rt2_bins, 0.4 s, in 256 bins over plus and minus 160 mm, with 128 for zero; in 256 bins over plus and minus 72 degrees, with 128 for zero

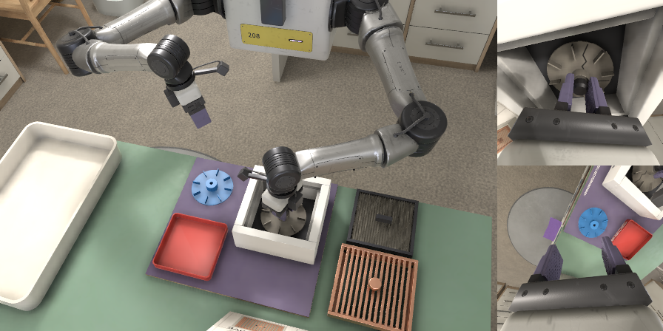R 423 -112 229, 2 22 -98, 76 64 16, 66. L 550 134 70, 0 0 -100, -93 36 0, 23. Base. Camera 1107 296 1062, -54 -23 -81, -29 95 -8

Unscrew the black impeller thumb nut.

0 128 128 128 128 128 128 76 128 128 128 128 128 214 254 128 128 128
